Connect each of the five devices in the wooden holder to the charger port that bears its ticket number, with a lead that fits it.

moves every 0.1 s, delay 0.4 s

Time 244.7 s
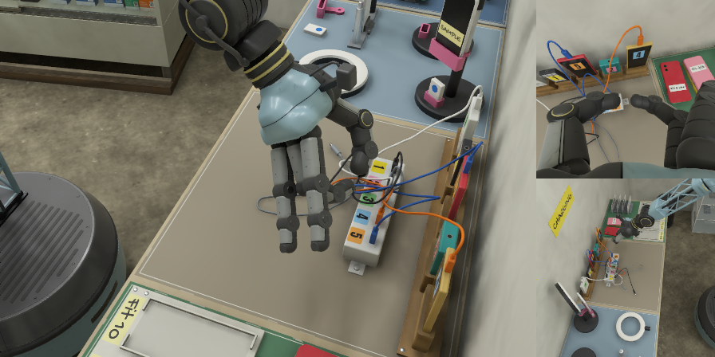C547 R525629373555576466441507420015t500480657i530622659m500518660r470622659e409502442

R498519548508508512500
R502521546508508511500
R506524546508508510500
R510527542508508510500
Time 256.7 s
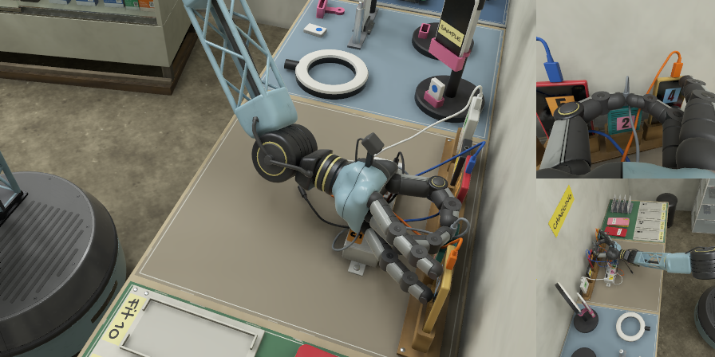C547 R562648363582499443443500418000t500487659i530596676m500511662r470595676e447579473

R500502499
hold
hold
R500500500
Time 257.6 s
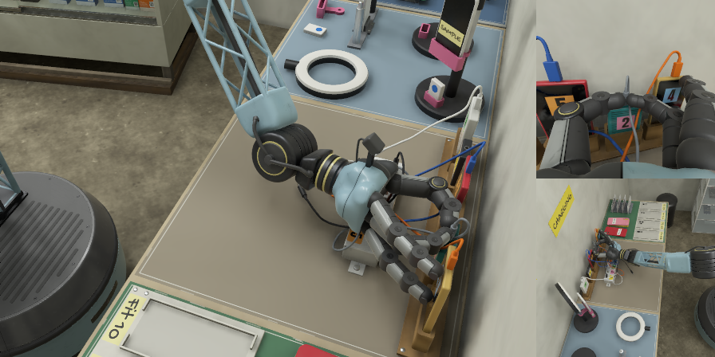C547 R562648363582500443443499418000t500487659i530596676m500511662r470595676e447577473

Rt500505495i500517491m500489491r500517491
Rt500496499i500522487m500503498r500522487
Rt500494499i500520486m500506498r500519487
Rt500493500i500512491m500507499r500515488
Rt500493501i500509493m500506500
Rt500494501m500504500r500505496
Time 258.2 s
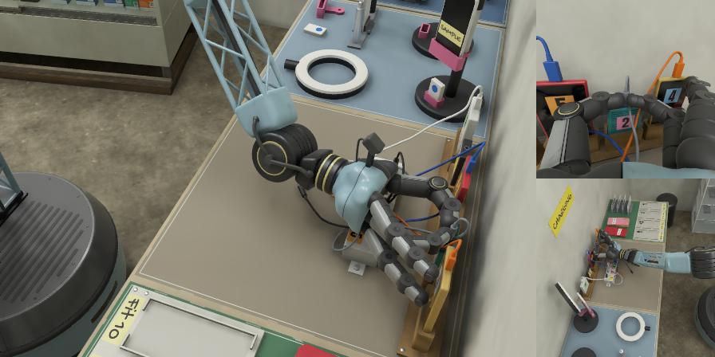C547 R562648363582500443443499418002t500486658i530610668m500511661r470610668e447577473

Rt500495501
hold
hold
R498500503t500494502m500502501
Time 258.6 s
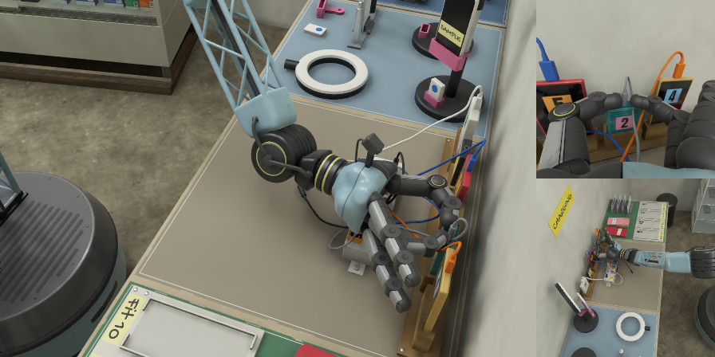C547 R562648363582500443443499418013t500482657i530624658m500518660r470624657e447577473

R494499505
R489496508502501502500t500495502m500501501
R485492511505502504500m500499500
R482488512509502507500t500501500m500498500
R480489512513502509500t500503500e489447508
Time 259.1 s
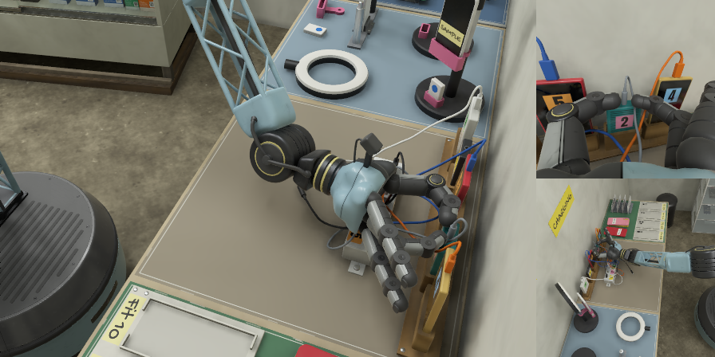C547 R560648364582500443443499418018t500478658i530625657m500520660r470625657e447576474

R479488513514502511500t500504499
R478487515514502512500
R477486515515502512500e479440497
R475486514515502512500e476441492
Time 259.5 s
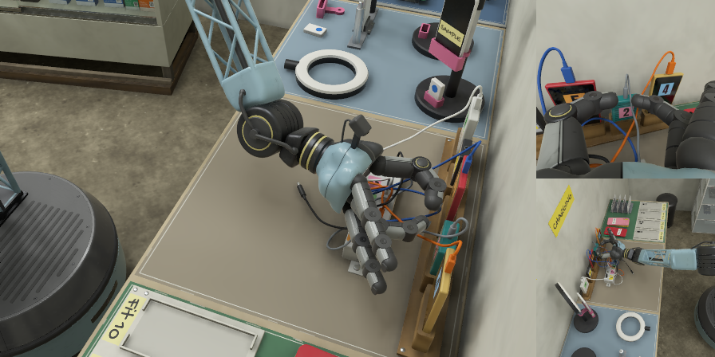C547 R553644369580513442441504419018t500477658i530625657m500519660r470625657e444560478

R474487517515502513500e472440484
R472486517515502514500
R471487518515503514500
R471489519515503514500
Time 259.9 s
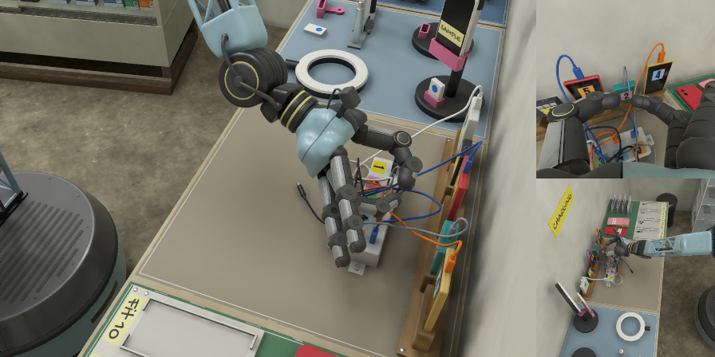C547 R543639375575538445437511423015t500480658i530625657m500518660r470625657e436535478

R470492522514504514500
R468494523514505514500
R468501525513507514500
R470506523513508514500
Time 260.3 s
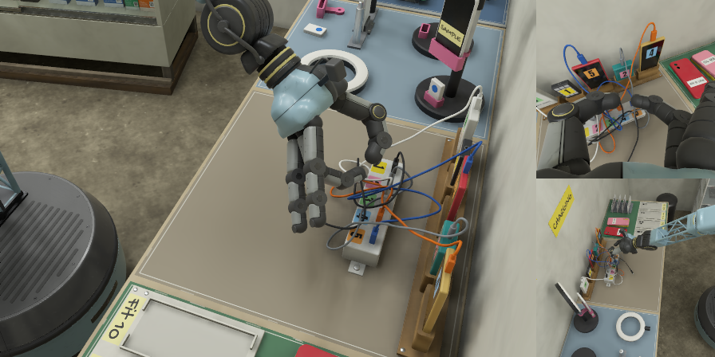C547 R531635384563561452431515429015t500480658i530625657m500518660r470625657e423513470

R476514523513509514500
R481519519513509514500e502502492
R487526517513509513500e509510487
R492531514513509513500e515517484
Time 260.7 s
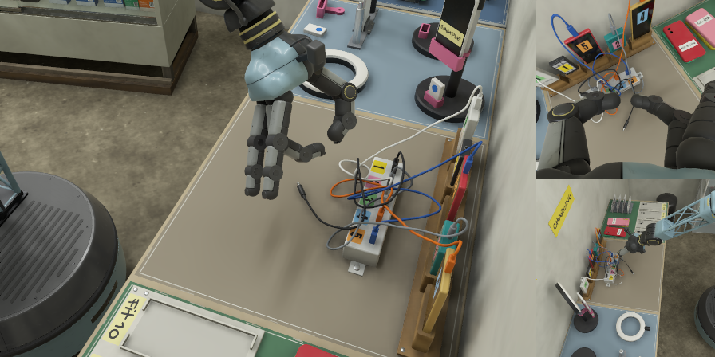C547 R517636394546580461422515439015t500480658i530625657m500518660r470625657e414503469

R497534511513509513500e520525481
R501537508513509512500e523531478
R504538505513509511500e524536475
R506536503513509511500
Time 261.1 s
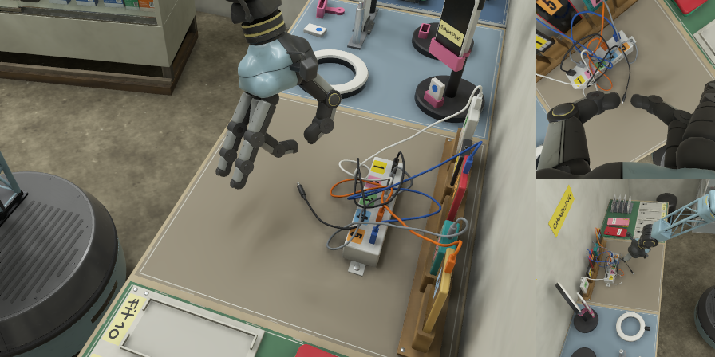C547 R511646402526592472413510453015t500480658i530625657m500518660r470625657e417506465

R506530501513508510500
R506524500512507509500
R504515499509505506500
R502509499506504504500
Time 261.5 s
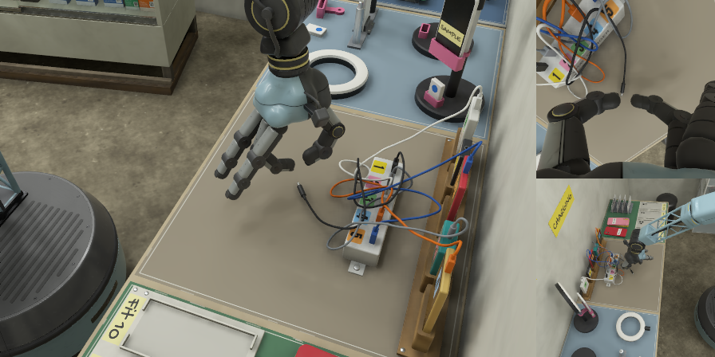C547 R512662405507599487406502466015t500480658i530625657m500518660r470625657e427521456

R500503500
R500501499
hold
hold
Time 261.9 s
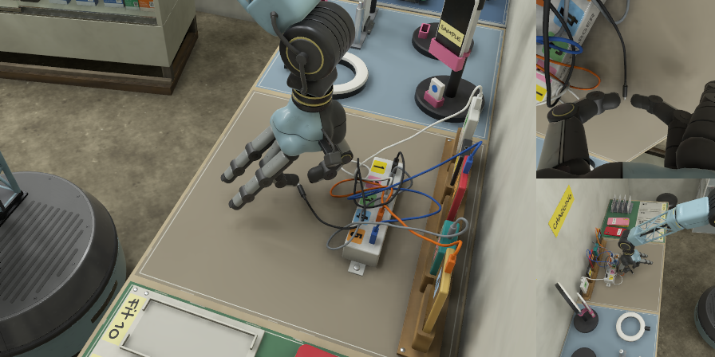C547 R513669406496600501403496474015t500480658i530625657m500518660r470624657e432532448

hold
R500502500501500500500
R500504500503500501500
R500506500503500501500
R500506501503500501500
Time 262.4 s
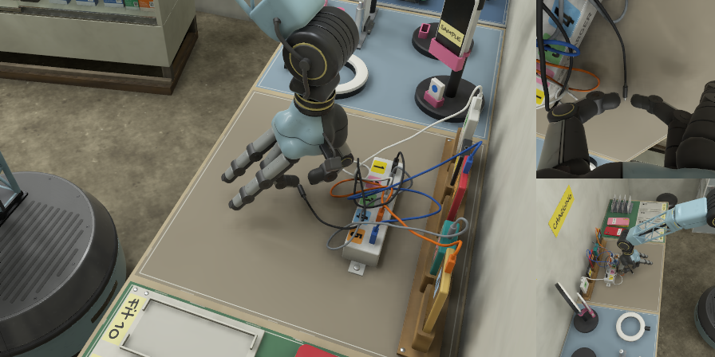C547 R513670406496600502403496475015t500480658i530625657m500518660r470624657e432533447

R499506502504499501500
R499506500504499501500
R500506499503500501500
R501505501502500500500
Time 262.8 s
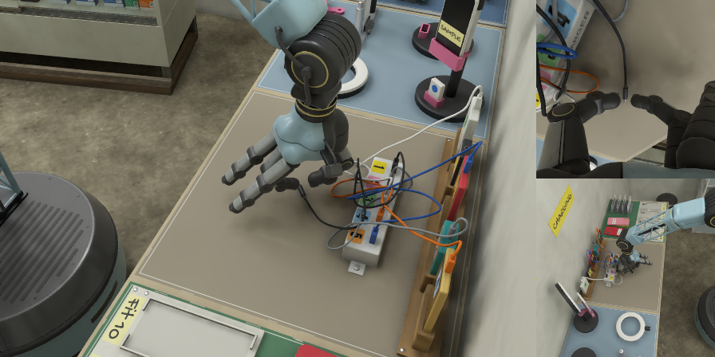C547 R513672406494600506403496474015t500480658i530625657m500518660r470624657e433535445

R500506501502500500500
R499506500
R499506499
R500505500
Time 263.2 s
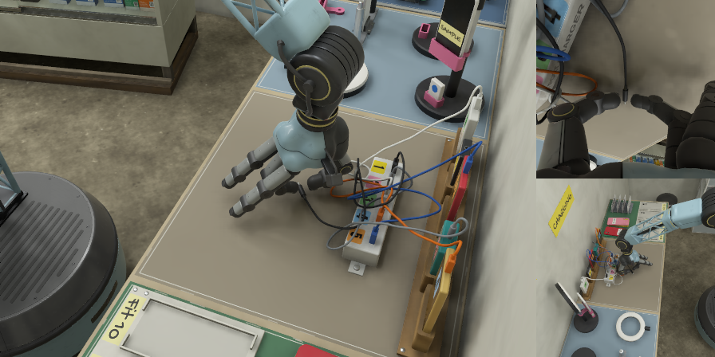C547 R513674406493599510404496474015t500480658i530625657m500518660r470624657e433538442

R500505500
R500505500
R500500500
hold
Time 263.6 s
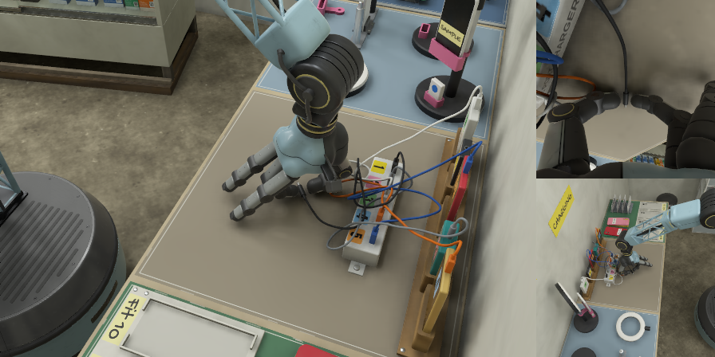C547 R513677406493599511404497474015t500480658i530625657m500518660r470624657e434540441

Rt500499501
hold
hold
hold
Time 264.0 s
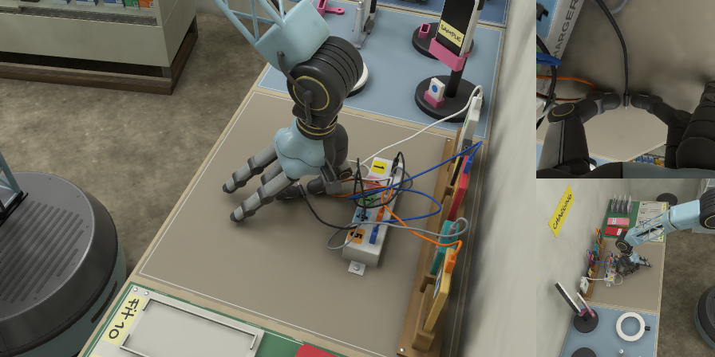C547 R513677406494599511404497474015t500480657i530625657m500518660r470624657e434540441

Rt500500501m500498500
Rt500504501m500495500
R500501499m500495500
Rt500504500m500495500
Rt500504500m500495500
R499501500m500495500
Rt500499500m500499499
Rt500501498i500498502m500495497r500498502
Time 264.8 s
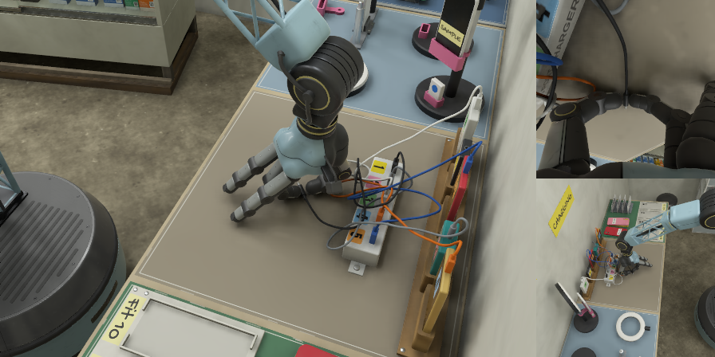C547 R513677406494599511404497474006t500484658i530625657m500513660r470624657e434540441

R500502500i500496503r500495504
R500502500t500503499m500495498r500494505
Ri500497503r500495504
Ri500495504r500496503
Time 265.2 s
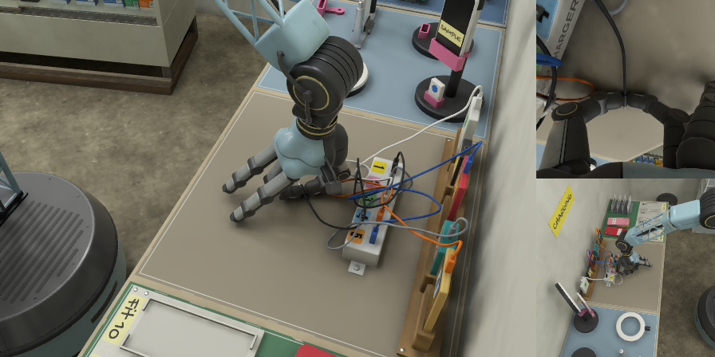C547 R513677406494599511404497474004t500484657i530624657m500511660r470624657e434540441

R500502500
Ri500497503
Ri500496503r500498501
hold
Ri500498501
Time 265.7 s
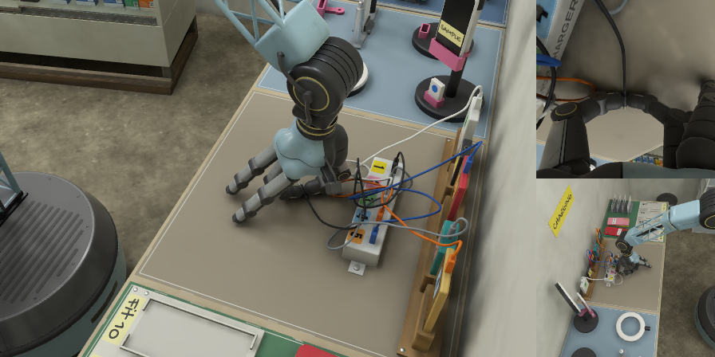C547 R513677406493599511404496474003t500485657i530619662m500511660r470617663e434540441

Ri500497502
R499501500i500498502r500501500
R499498500i500498501r500502499
R500493501499499498500i500499501
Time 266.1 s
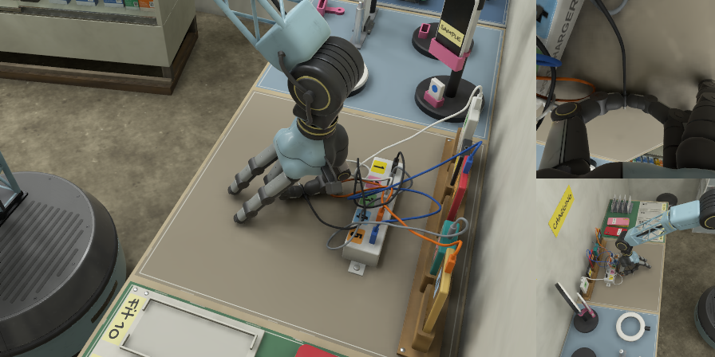C547 R513677406493599511404496474003t500485657i530618662m500511660r470615664e434541441

R500488501498498495500
R500483501495497491500t500503498m500494497
R500480501492496488500
R501478503490495486500t500504498i500498501m500493496r500499501
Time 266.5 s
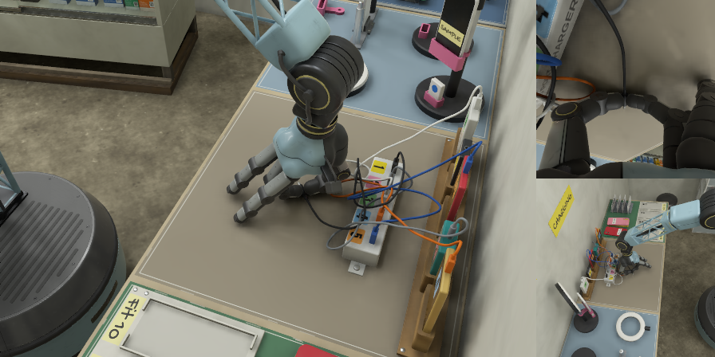C547 R513676406494599510404497473002t500485657i530617663m500510660r470617663e434539441

R503478503490495485500
R504478502490495485500t500505497i500498501m500491495r500498502
R505479502489495485500
R506479503489496485500t500507497i500498501m500490495r500498502
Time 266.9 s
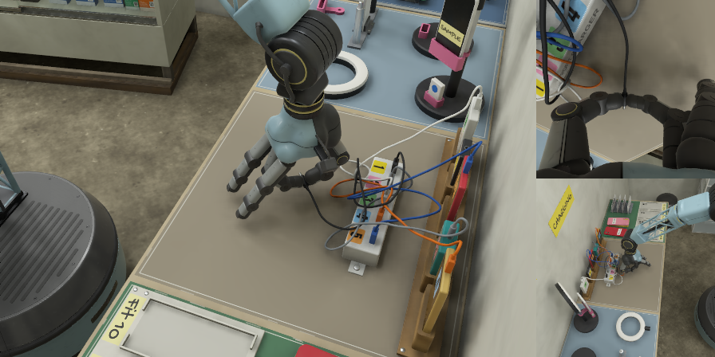C547 R514667407513599498407511466002t500485658i530616664m500510660r470617664e428525447

R508479502489496484500t500507496i500498502m500489494r500499500
R509480502489496484500t500508496m500488494r500501499
R510481503489497484500i500498501m500487493r500502498
R512480503489497485500
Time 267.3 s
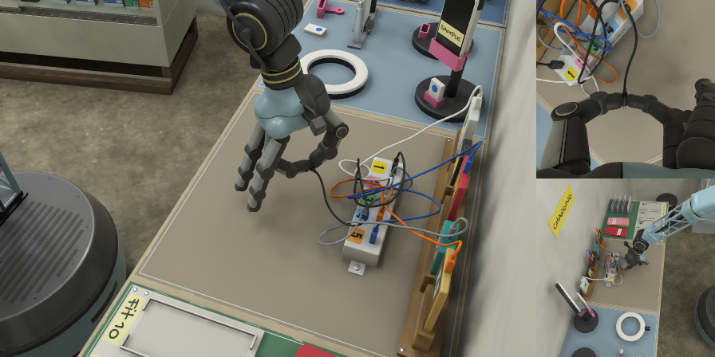C547 R517659407532594486412523458002t500485658i530614665m500510660r470615665e420512452

R514479503489497485500t500509495i500498501m500486492r500505496
R518477503487498486500t500510494i500499501m500485491
R523475503486499488500
R529472506484499490500t500511494i500498501m500483490r500503497e509510549
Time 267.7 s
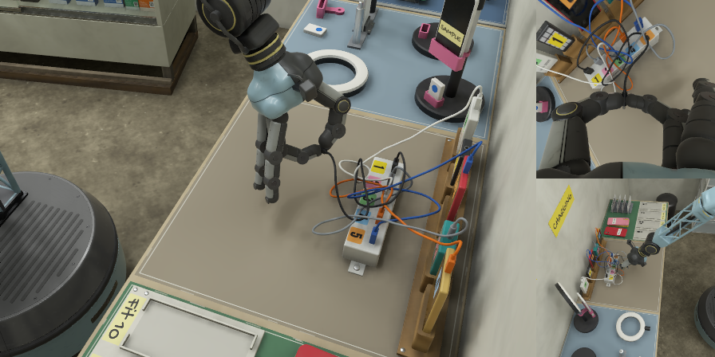C547 R522649408555579473423535447002t500485658i530611667m500510660r470612667e416506456

R532471504483500491500e511514548
R535473503482500491500t500512493i500498501m500482489r500503498e513521547
R537477503482500491500t500512492i500499501m500481488e516528547
R538482503481499492500
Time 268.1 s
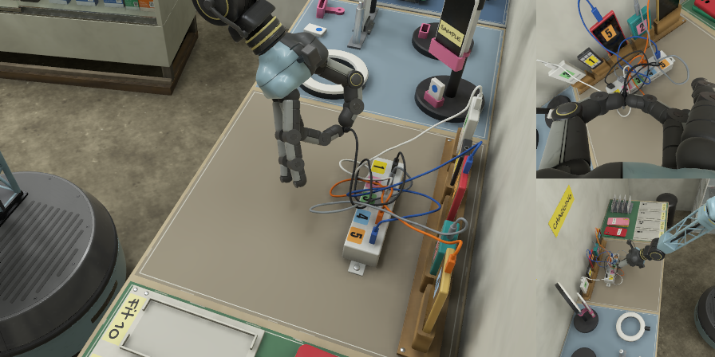C547 R533637409568562459430535437001t500485658i530610668m500510661r470612668e418507470

R539486501481499492500t500513492i500498502m500479486r500502499
R539493499482498491500
R539500498482498491500t500514491i500497502m500478485r500499500
R538508496482497491500t500515491m500477485r500498501e526555508
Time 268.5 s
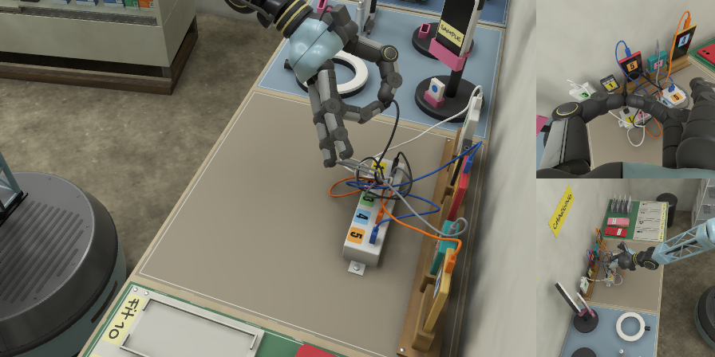C547 R549627409574541447435525428001t500485658i530609669m500510661r470615665e424517488

R538517497482496492500t500515490m500476484r500496503e526554490
R534523493484496493500t500516490i500498501m500476483r500494504e525552479
R528525491486497494500e522553481
R520521494490497495500t500517489i500498501m500474482r500497502e515544489
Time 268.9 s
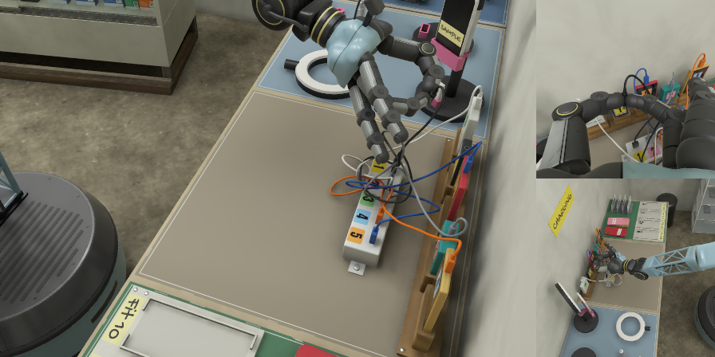C547 R565627409580518442440512421001t500486659i530606671m500510661r470613666e434537496

R512516497494498497500i500498501m500474481r500497502
R505508498497499498500
Rt500518488i500498501m500472480r500498501
hold
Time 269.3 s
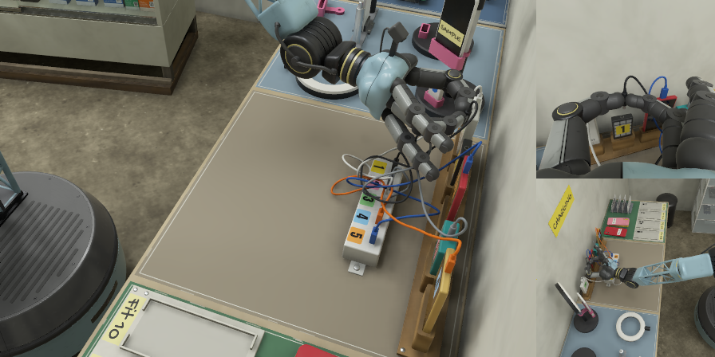C547 R576635406582503444443502418001t500486659i530604672m500510661r470608670e442557489

Rt500519487i500497501m500471478r500498501
hold
Rt500520486i500498501m500470477r500497502
R500501499
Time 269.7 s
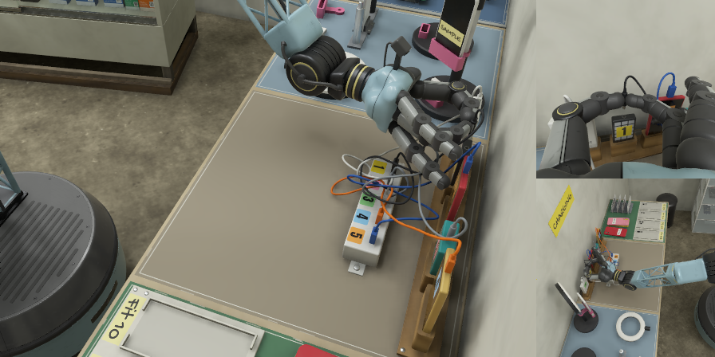C547 R577637406583500444444501417001t500486659i530602673m500510661r470605671e443561488

R501503499t500521485i500498501m500469475r500497501
R501505498499500501500
R501506498i500497501m500467474r500498501
R500505499t500522484i500498501r500496502
R500506499500501500500i500498501m500466473r500495502
R501506499499501500500
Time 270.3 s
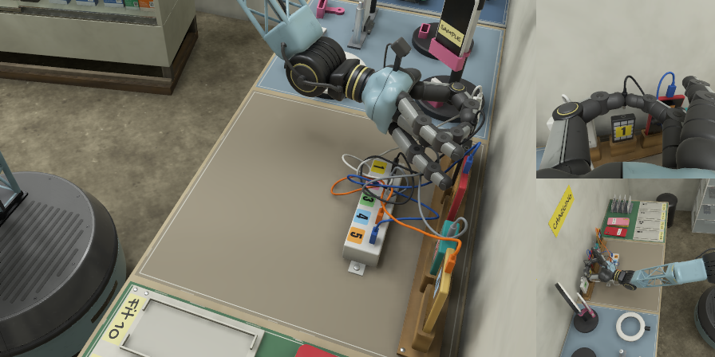C547 R577638405583500444444501417001t500486659i530599674m500510661r470601673e444562488

R501506500
R500505500t500523483i500498501m500466472r500498501
R500504501
R500505500
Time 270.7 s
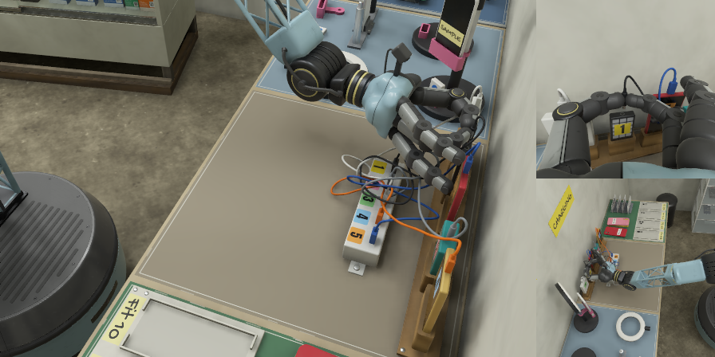C547 R577640405582500443443499418001t500486659i530597675m500510661r470596675e444565488

R501505500
R501503499
R501503499
R501504499
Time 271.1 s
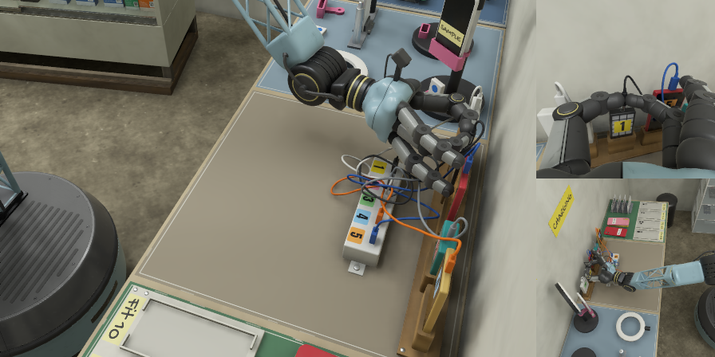C547 R578642405582500443443499418000t500486659i530595676m500510661r470595676e444567487

R500506500
R500507500
R500507500
R500508500
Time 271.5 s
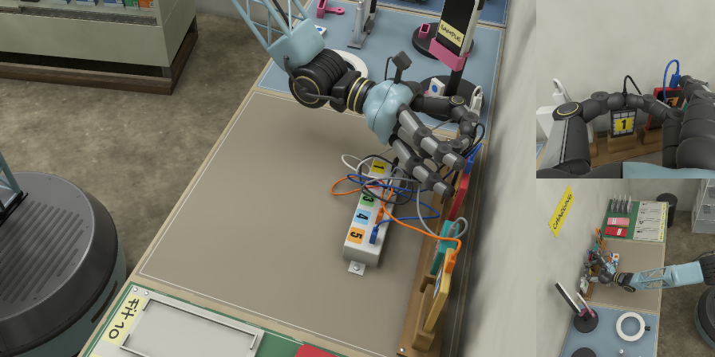C547 R578643405582500443443499418000t500486659i530595676m500510661r470595676e445568487

R499509500
R500509500
R500508500
hold
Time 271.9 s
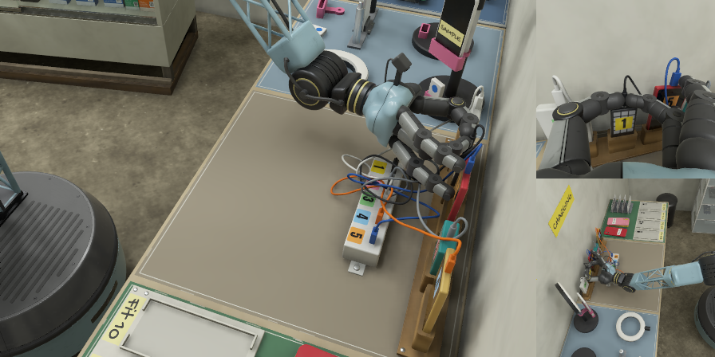C547 R578644405582500443443499418000t500486659i530595676m500510661r470595676e445569487

R500510500
R500511500
R499512500
R499513500
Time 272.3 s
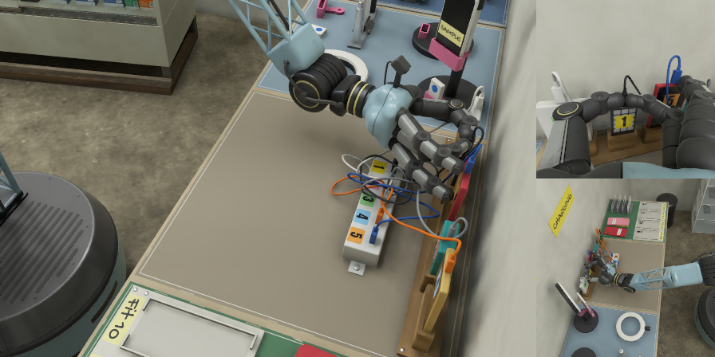C547 R578645405582499443443499418000t500486659i530595676m500510661r470595676e445569486

R500514500
R500515499
R500515500
R500515500
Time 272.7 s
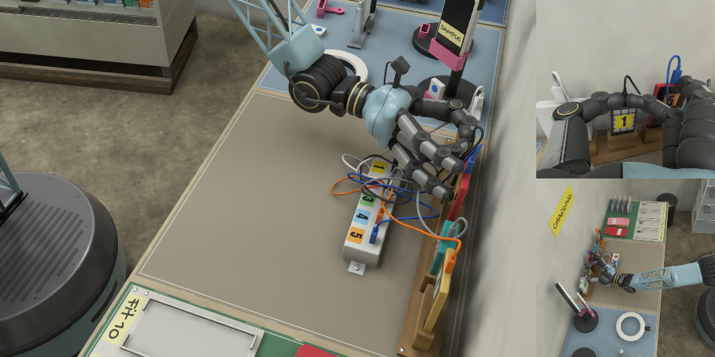C547 R578645405582499443443499418000t500486659i530595676m500510661r470595676e445570486

R500515500
hold
hold
hold
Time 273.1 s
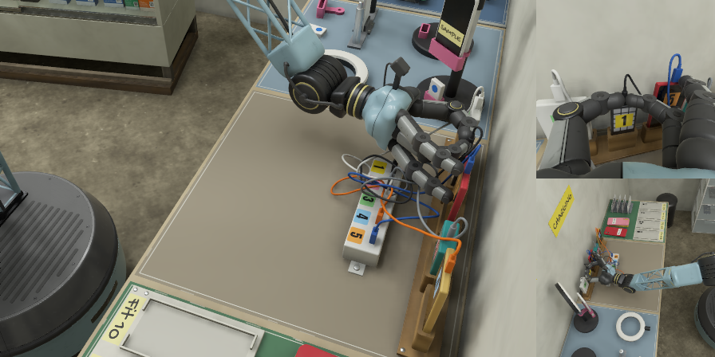C547 R578646405582499443443499418000t500486659i530595676m500510661r470595676e445570486

R500508499
R499503499501500500500t500518487i500506497m500473479r500506497
R499502499t500506494i500519489m500490491r500512494
Rt500497499i500522487m500504498r500520489
Rt500495499i500521486m500507499r500517489
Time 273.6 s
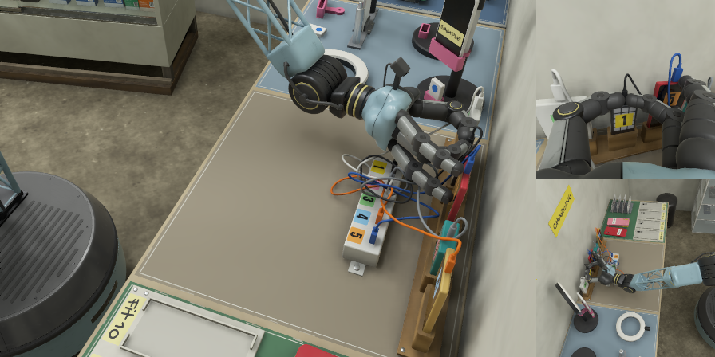C547 R578646405582500443443499418000t500486659i530595676m500510661r470595676e445570486

Rt500495500i500514489m500508500r500516488
R500502500t500498500m500505501r500511491e500504504
R498502503t500495500m500506500r500511491
R496502506t500493500i500502499m500507500r500508493
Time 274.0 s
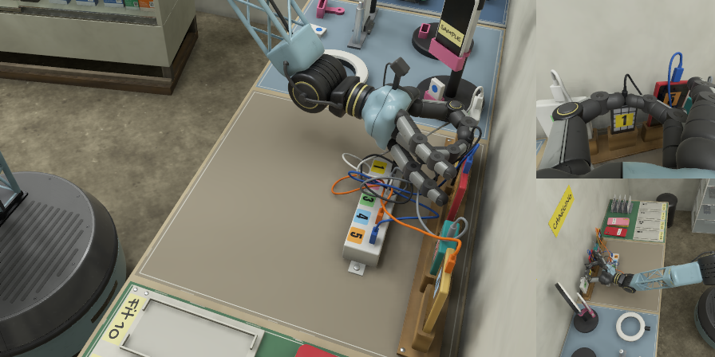C547 R578646405583500444444500417003t500485658i530614665m500511659r470611668e445569486

R492502512t500492500
R490502518t500493500
R490502523r500501499
R491501522t500498501m500498500
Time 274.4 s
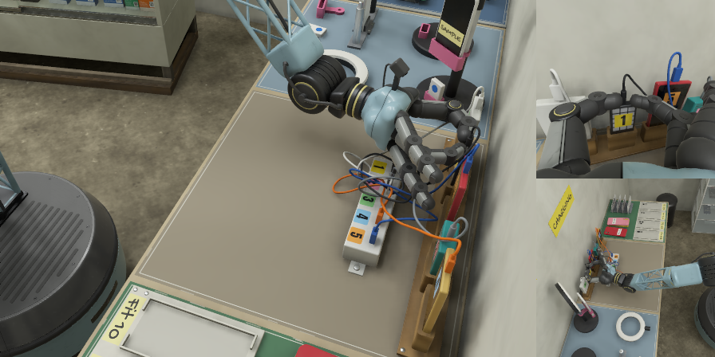C547 R577646405583500444444500417014t500482657i530624657m500518660r470625657e445569488

R494501517t500502501m500497500r500499500
R496500511m500497500r500498501
R499500505t500503500m500498500
Rt500503500r500501500
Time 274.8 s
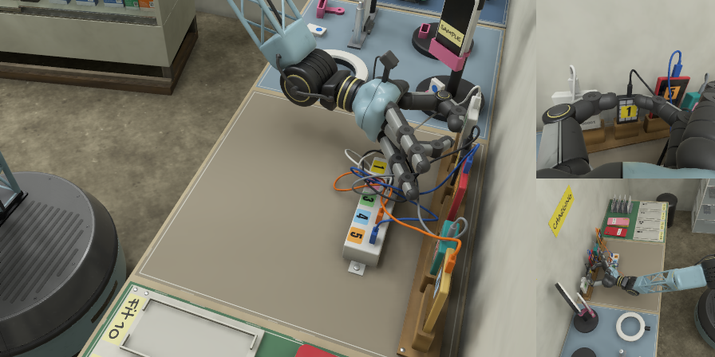C547 R573646414583500444444499417026t500474657i530625657m500523660r470628654e443566493

Rr500501500
Rr500500501
hold
Rr500498502
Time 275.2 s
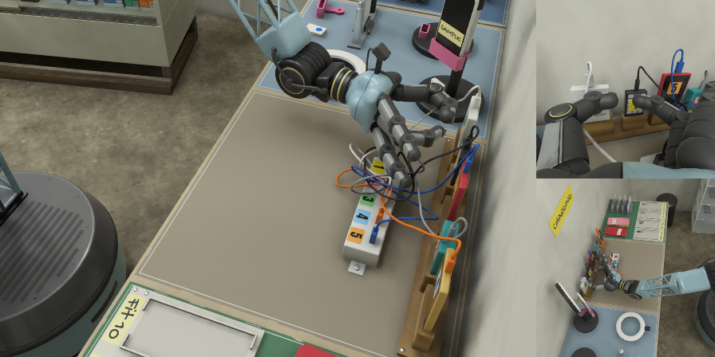C547 R572646416583500444444500417020t500477658i530625657m500520660r470625656e443565495

hold
hold
Rr500499501
R499500500t500499500m500501500r500499500
